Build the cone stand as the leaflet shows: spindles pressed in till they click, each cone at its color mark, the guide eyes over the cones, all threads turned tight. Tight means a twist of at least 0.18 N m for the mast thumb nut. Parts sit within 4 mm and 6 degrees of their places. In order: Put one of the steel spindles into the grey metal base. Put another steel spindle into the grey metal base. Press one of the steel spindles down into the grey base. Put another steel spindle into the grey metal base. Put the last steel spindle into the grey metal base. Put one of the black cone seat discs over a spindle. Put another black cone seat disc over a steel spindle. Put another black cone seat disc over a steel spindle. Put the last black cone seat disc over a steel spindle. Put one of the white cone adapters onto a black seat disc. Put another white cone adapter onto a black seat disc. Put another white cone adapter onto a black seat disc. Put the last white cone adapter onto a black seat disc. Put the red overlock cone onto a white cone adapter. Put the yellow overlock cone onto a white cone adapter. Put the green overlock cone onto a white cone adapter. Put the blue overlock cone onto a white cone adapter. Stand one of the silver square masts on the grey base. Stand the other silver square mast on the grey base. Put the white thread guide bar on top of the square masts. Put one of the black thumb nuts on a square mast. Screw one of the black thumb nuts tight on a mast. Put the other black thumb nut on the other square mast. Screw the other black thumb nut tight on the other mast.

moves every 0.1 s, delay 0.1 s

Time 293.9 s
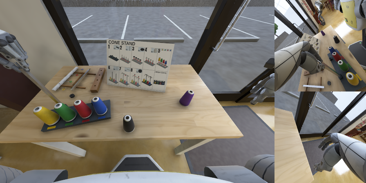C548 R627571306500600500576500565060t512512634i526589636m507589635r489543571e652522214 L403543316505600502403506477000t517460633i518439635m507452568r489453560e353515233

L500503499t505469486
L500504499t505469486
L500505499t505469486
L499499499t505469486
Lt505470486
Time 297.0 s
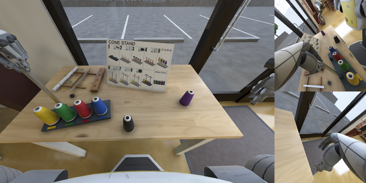C548 R627571306500600500576500565060t512512634i526589636m507589635r489543571e652522214 L403544316506600502403506477000t517460633i518439635m507452568r489453560e353514234

L500503499
L500502499
hold
hold
L500501498
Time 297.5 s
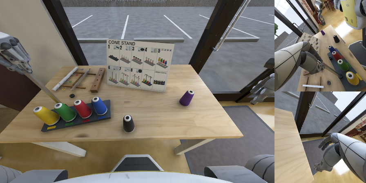C548 R627571306500600500576500565060t512512634i526589636m507589635r489543571e652522214 L402546316506600502403506477000t517460633i518439635m507452568r489453560e353515233

L499503498
L499505498
L500506499
L500506499
L500507498
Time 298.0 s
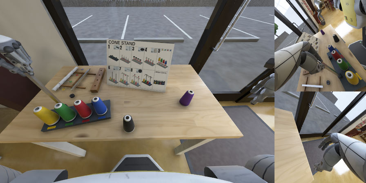C548 R627571306500600500576500565060t512512634i526589636m507589635r489543571e652522214 L402548316506600502403506477000t517460633i518439635m507452568r489453560e353515232

L500507498
L500505499
L500504499
L500503499
hold
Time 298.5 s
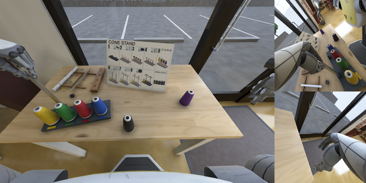C548 R627571306500600500576500565060t512512634i526589636m507589635r489543571e652522214 L402552316506600502403506477000t517460633i518439635m507452568r489453560e353515232

hold
Lt503484494i503517493
Lt500499500i500501500
Lt500501500i499500500
Li499499500
Lt500500499
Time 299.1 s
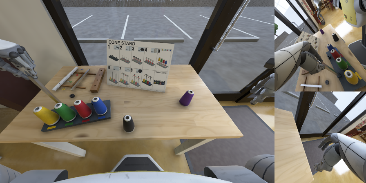C548 R627571306500600500576500565060t512512634i526589636m507589635r489543571e651522214 L402552316506600502403506477001t517462634i518437636m507452568r489453560e353515232

Lt500500499i500499499
Lt500504499i500496499
hold
Lt500503500m500500501r500501501
Lt499502501i499499501m500500504r500502505
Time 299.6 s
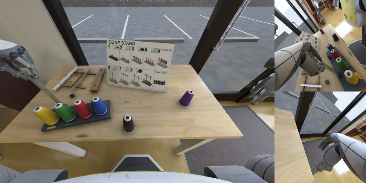C548 R627571306500600500576500565060t512512634i526589636m507589635r489543571e652522214 L402552316506600502403506477007t516466633i517433634m507452568r489453560e353515232

Li499499501m500501505r500503507
Lt500501501m500501508r500502507
Lr500501506
Lm500499504
L500494499m500500502
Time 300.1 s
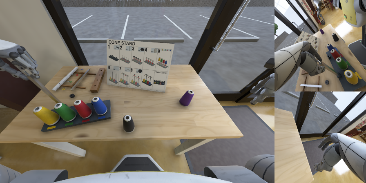C548 R627571306500600500576500565060t512512634i526589636m507589635r489543571e652522214 L402552316506600502403506477009t516468634i517431636m507453577r489457570e353515232

L500483499m499500502r500500501
L500472499m499500502
L501463499m500500502
L501462499
L500467499m500500501
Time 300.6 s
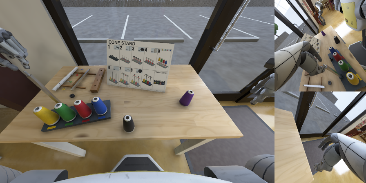C548 R627571306500600500576500565060t512512634i526589636m507589635r489543571e652522214 L402539316506600502403506477009t516468634i517431636m507453580r489457571e353514234

L500476499
L500484498
L500490498
hold
hold
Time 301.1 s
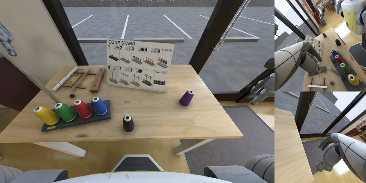C548 R627571306500600500576500565060t512512634i526589636m507589635r489543571e652522214 L402529316506600502403506477009t516468634i517431636m507453580r489457571e354514238

hold
R500497499 L500497499
R500491499e500491501 L500491499e500491501
R500483499e500482501 L500483499e500482500
R500477499e500477501 L500477499e500478501
R500473499e500478501 L500473499e500479503
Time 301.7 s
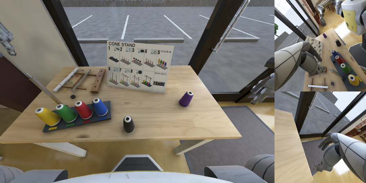C548 R627571306500600500576500565060t512512634i526589636m507589635r489543571e652522214 L402529316506600502403506477009t516468634i517431636m507453580r489457571e354514238

R500475499e500479501 L500475499e500479502
R500479499e500479501 L500478499e500479501
R501481499e500479501 L501480499e500480500
R501485499e500480501 L501485498e500481498
Re500488501 L500493498e500488498
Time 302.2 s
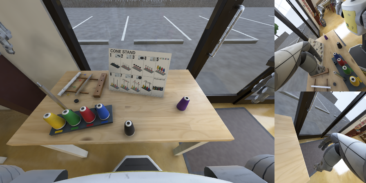C548 R627570306500600500576500565060t512512634i526589636m507589635r489543571e652522214 L402528316506600502403506477009t516468634i517431636m507453580r489457571e354513239

R500498498
hold
hold
hold
R500499499 L500506508500509500500t500502500i500498500
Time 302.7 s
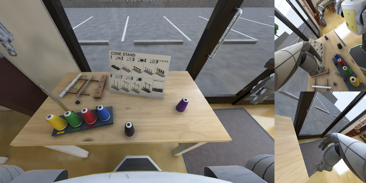C548 R627571306500600499576500565060t512512634i526589636m507589635r489543571e652522214 L402529316506600502403506477009t516468634i517431636m507453580r489457571e354514238

L500514517500519500500
L500522527500527500500
L500526532500532500500
L500528534500534500500
L500528533500534501500
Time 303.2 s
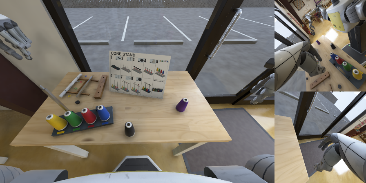C548 R627571306500600500576500565060t512512634i526589636m507589635r489543571e652522214 L402536325506600500401506508012t515470634i517430635m507453580r489457571e355516257

L500528532501535501500
L501527532501534501500e525510557
L502524528500530502500e529489545
L501520523500525502500e532470533
L500517521501523501500e535465529
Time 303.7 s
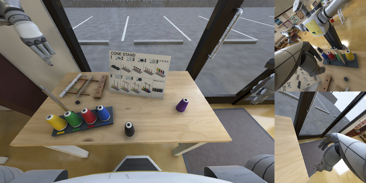C548 R627571306500600500576500565060t512512634i526589636m507589635r489543571e652522213 L402554344506600496429507570012t515470634i517430635m507453580r489457571e367519286

L500519523502526501500e543466533
L499522528502530502500e552472539
L499524531502532502500e557482542
L499525533501534502500e556497541
L499526533501535502500e549511537
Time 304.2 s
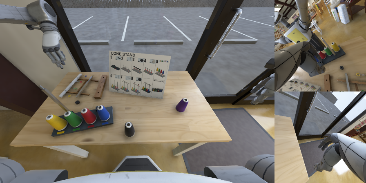C548 R627571306500600500576500565060t512512634i526589636m507589635r489543571e651522214 L402566358503600494473507596012t515470634i517430635m507453580r489457571e391505305

L499527533502535502500e539521532
L499528533502535501500e530528526
L499528533502536501500e525530523
L498528533502536501500e522528519
R499499499 L498528533502535501500e521525515
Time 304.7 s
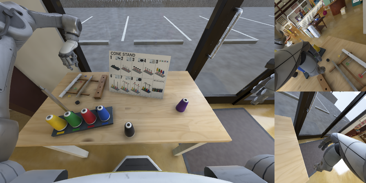C548 R627571306500600500576500565060t512512634i526589636m507589635r489543571e651522213 L402581377500600494537506593012t515470634i517430636m507453580r489457571e410516321

L499528532502535502500e519520512
L499528533502535502500e516519509
L499528533502535501500
L498528533502535500500
L498529532502536500500e501515503
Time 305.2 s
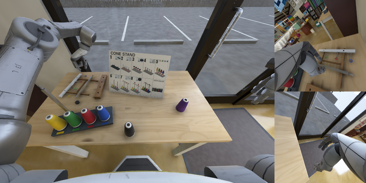C548 R627571306500600500576500565060t512512634i526589636m507589635r489543571e651522213 L401595393496600496582505556012t515470634i517430636m507453580r489457571e419527326

L498531529502535501500
L498530521502531501500
L499527511502526500500
L499520504502517499500
L499514500502510499500
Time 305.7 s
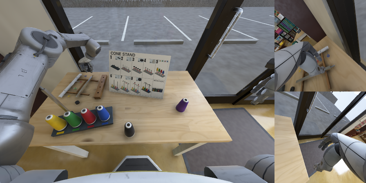C548 R627571306500600500576500565060t512512634i526589636m507589635r489543571e651522213 L401614408494600499600506494012t515470634i517430636m507453580r489457571e417532327

L499508499
L499503499
hold
hold
hold
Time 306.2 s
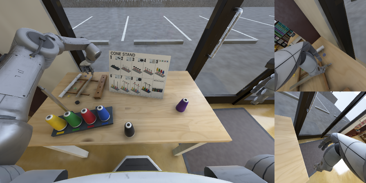C548 R627571306500600500576500565060t512512634i526589636m507589635r489543571e651522213 L401618409495600501599505485012t515470634i517430636m507453580r489457571e415533326

hold
hold
L498499499
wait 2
L499505497501501500500
L498511496
L498516496
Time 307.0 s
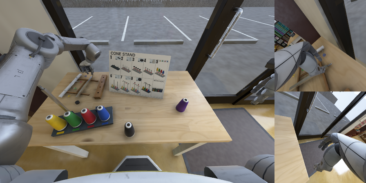C548 R627571306500600500576500565060t512512634i526589636m507589635r489543571e651522213 L401619409495600501599505485012t515470634i517430636m507453580r489457571e414533326

L499518497500500500500
L499515498
L499510499
L499506499
L500504499
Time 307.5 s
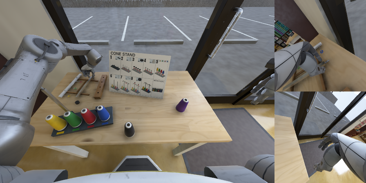C548 R627571306500600500576500565060t512512634i526589636m507589635r489543571e651522213 L400627408495600501599505484012t515470634i517430636m507453580r489457571e415538327

hold
hold
hold
Lt501497500i500503500
Lt501496500i500505500
Lt501496500i500505500
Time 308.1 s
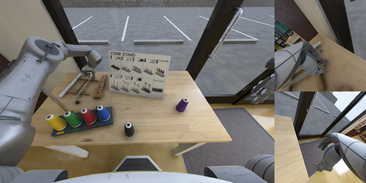C548 R627571306500600500576500565060t512512634i526589636m507589635r489543571e651522213 L401628408495600501599505484010t515468634i517431636m507453580r489457571e415539327

Lt500497500i500505500
Lt500497500i500505500
Lt500497501i500505500
Lt501497501i501506500
Lt500499500i500502499
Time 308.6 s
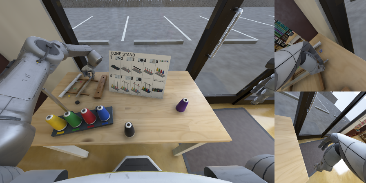C548 R627571306500600500576500565060t512512634i526589636m507589635r489543571e651522213 L401628408495600501599505484002t516464635i517438636m507453580r489457571e415539327

Lt500495498i501506498m500500499r500500499
Lt501491496i502509496m500500496r500500497
Lt501491497
Lt501491497i502510497m500500497r500500497
Lt501491498m500500497r500500497
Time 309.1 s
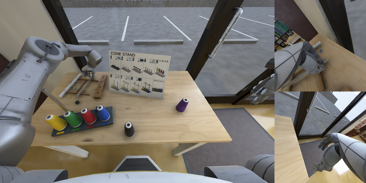C548 R627571306500600500576500565060t512512634i526589636m507589635r489543571e651522213 L401628408495600501599505484001t516463634i518440635m507453577r489456569e415539327

Lt501491498m500500497r500500497
Lt501491498i501509497m500500497r500500497
Lm500500497r500499497
hold
L499497498m500500497r500499497
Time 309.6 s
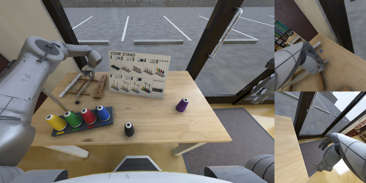C548 R627571306500600500576500565060t512512634i526589636m507589635r489543571e651522213 L401628408495600501599505484001t516463634i518440636m507453572r489456564e415539327

L499492498
L499485498m500500497r500499498
L499480496
L498474494m500499498r500498499
L498468491
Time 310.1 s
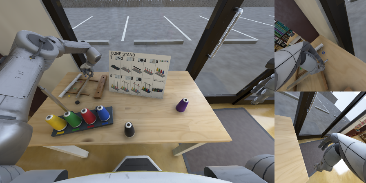C548 R627571306500600500576500565060t512512634i526589636m507589635r489543571e651522213 L401622407495600501599505484001t516463634i518440636m507452569r489454561e414534326

L497464488e486476491
L497464485e484477489
L497464483
L497466481
L496467479
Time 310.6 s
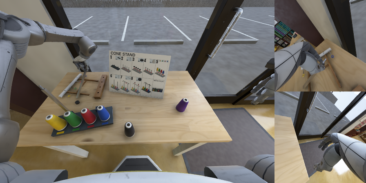C548 R627571306500600500576500565060t512512634i526589636m507589635r489543571e651522213 L400603400495600502599505484001t516463634i518440636m507451568r489453560e406519320

L496469477
L495470474499500500500
L495472472
L495474470
L494477469
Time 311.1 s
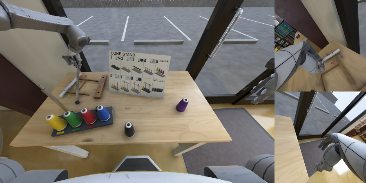C548 R627571306500600499576500565060t512512634i526589636m507589635r489543571e651522213 L398587387495600502599506484001t516463634i518440636m507451568r489453560e397504309

L494479467
L494482466e480489476
L494484465e478495476
L493487464
L493489463
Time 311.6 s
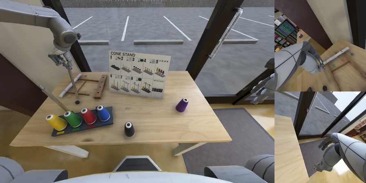C548 R627571306500600499576500565060t512512634i526589636m507589635r489543571e651522213 L395577370495600502599506484001t516463634i518440636m507451568r489453560e385497295

L493492462
L495491465t503490497i501508497
L496488472
L497486482
L498485492
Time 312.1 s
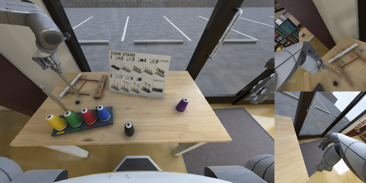C548 R627571306500600500576500565060t512512634i526589636m507589635r489543571e651522214 L392572354495600502599506484001t516463634i518440636m507451568r489453560e375494280

L499486498
L500488499
L500493499
hold
hold
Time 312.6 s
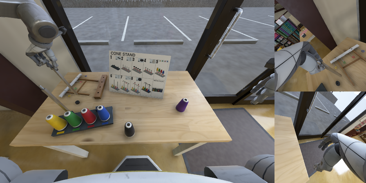C548 R627571306500600499576500565060t512512634i526589636m507589635r489543571e651522214 L392566352495600501599505484001t516463634i518439636m507451568r489453560e374493277

hold
hold
hold
hold
hold
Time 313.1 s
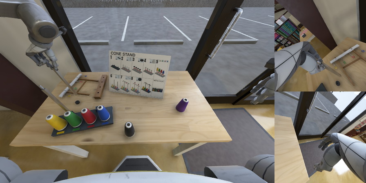C548 R627571306500600500576500565060t512512634i526589636m507589635r489543571e651522214 L392566352495600501599505484001t516463634i518439636m507451568r489453560e374493277

Lt504483494i503517494m500500501r500501501
Lt505472488i505528487m500500502r500501502
Lt505466484i506533482m500500501r500501501
Lt506466484i506533482
Lt505467484m500500499r500499499
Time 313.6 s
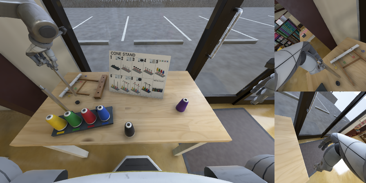C548 R627571306500600500576500565060t512512634i526589636m507589635r489543571e651522214 L392566352495600501599505484000t517461634i518440636m507451569r489454562e374493277

Lt506467484
Lt506467484m500500499
Lt506467484r500500499
L500497499500499500500t506467484
L501490498500496500500t506467484
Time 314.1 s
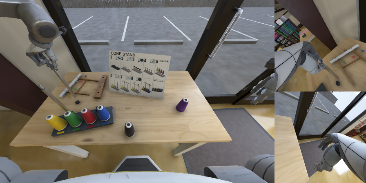C548 R627571306500600500576500565060t512512634i526589636m507589635r489543571e651522214 L392566352495600501599505484000t517461634i517440636m507451568r489453560e374493277

L503482497500491500500t506467484e509491505
L510476493500481501500t506467484e517487512
L519475489500472501500t506467484e522487519
L528481485500468501500t506467484e524490522
L532489482500467501500t506467484e524493523
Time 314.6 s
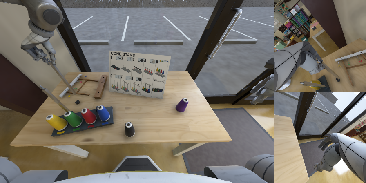C548 R627571306500600500576500565060t512512634i526589636m507589635r489543571e651522214 L398556349494600500598506518000t517461634i517440636m507451568r489453560e380489282

L533493481500466500500t506467484e522497522
L533494480499466500500t506467484e520498519
L533494480499466500500t506467484e520495516
L534494480499466500500t506467484e518494512
L534495480499466500500t506467484e514496509
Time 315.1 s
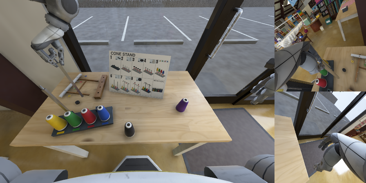C548 R627571306500600500576500565060t512512634i526589636m507589635r489543571e651522213 L414553339493600497573507568000t517461634i517440636m507451568r489453560e391485291

L533495480499466500500t506467484e509499506
L532495480499466499500t506467484e504499503
L532497480499467499500t506467484e501499500
L531503481499467499500t506467484
L528510483499467498500t506467484e486512499
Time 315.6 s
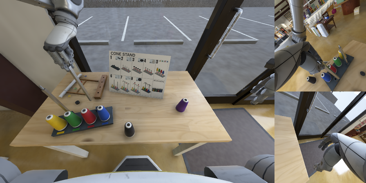C548 R627571306500600500576500565060t512512634i526589636m507589635r489543571e651522213 L435551328495600493513508599000t517461634i517440636m507451568r489453560e396483292

L518516488499473498500t506467484e480520501
L506518494499481498500t506467484e481521502
L500515497499490498500t506467484e487515502
L499510498500496499500t506467484e494509502
Lt506467484e498504502
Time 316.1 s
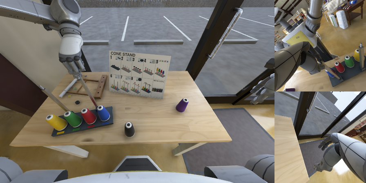C548 R627571306500600500576500565060t512512634i526589636m507589635r489543571e651522213 L442559324499600490477509597000t517461634i517440636m507451568r489453560e389490292

Lt506467484
L499500499t506467484
Lt506467484
Lt506467484
Lt506467484
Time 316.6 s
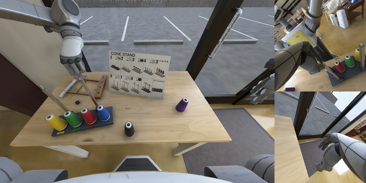C548 R627571306500600500576500565060t512512634i526589636m507589635r489543571e651522213 L442560324499600491477509597000t517461634i517440636m507451568r489453560e388491293

L498500498t506467484
L497501498t505467484
L495502498t505467484
L495502498t505467484
L496503498t505467484
